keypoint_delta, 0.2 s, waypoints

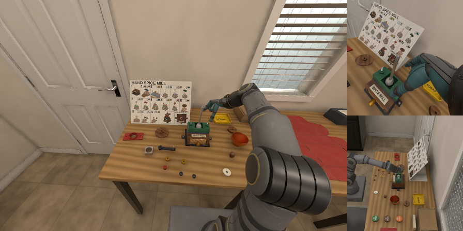R 176 373 476, -41 91 -7, -18 0 98, 53, tips 13 -7 104, 13 80 106, 5 37 62. Base. Camera 571, 0 63 78, 100 0 0

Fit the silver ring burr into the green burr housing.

R472444502514500493494500472t500510502i500497500m500500499 B500500500
